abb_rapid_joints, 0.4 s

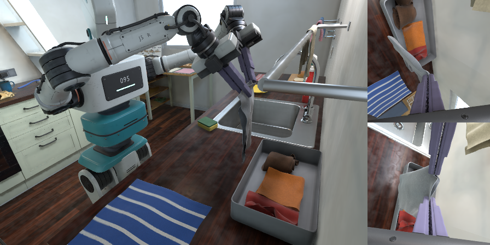R joints 116 16 -92 66 104 -65 -46, 636 20 1239, 48 43 -77, 84 3 54, 3. L joints 104 35 -70 77 -83 75 -52, 624 97 1258, 47 -52 -72, 84 3 54, 2. Torso joints 396. Base. Camera 823 -566 1444, -52 73 -44, 83 55 -6
T_ROB_R: MoveAbsJ [116.3,16.1,-92.3,66.1,104.3,-65.4,-46.2], vmax, fine, tool0;
T_ROB_R: g_MoveTo 2.6;
T_ROB_L: MoveAbsJ [104.3,34.6,-70.3,76.5,-82.6,75.3,-51.7], vmax, fine, tool0;
T_ROB_L: g_MoveTo 2.1;
Set_torso [396.3];
Set_base [0.0,0.0,0.0];

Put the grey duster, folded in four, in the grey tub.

T_ROB_R: MoveAbsJ [115.7,11.4,-93.0,57.7,102.2,-66.4,-49.5], vmax, fine, tool0;
T_ROB_R: g_MoveTo 0.6;
T_ROB_L: MoveAbsJ [103.3,31.0,-70.7,68.4,-82.9,72.8,-57.7], vmax, fine, tool0;
T_ROB_L: g_MoveTo 0.0;
Set_base [-0.1,-0.1,0.0];
